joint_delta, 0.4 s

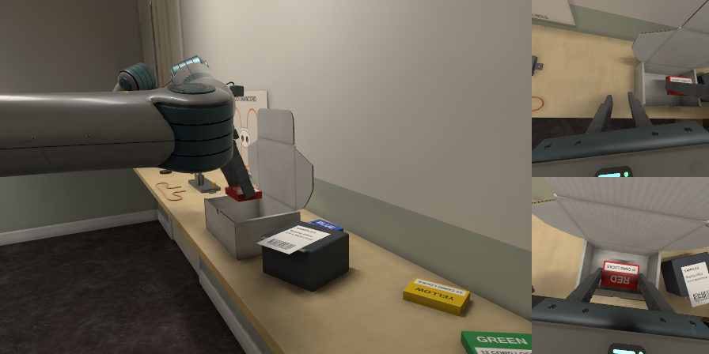R joints 87 13 -77 94 -113 98 76, 680 13 124, 36 0 -93, 0 -100 0, 82. L joints 68 42 -48 121 65 -101 -104, 631 206 144, 46 -16 -87, 15 -95 25, 36. Torso joints 591. Base. Camera 370 -809 336, 40 89 -21, 91 -42 -4

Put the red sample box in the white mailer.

R501501501500501500499494 L561489383540399484434500 T499 B500500500
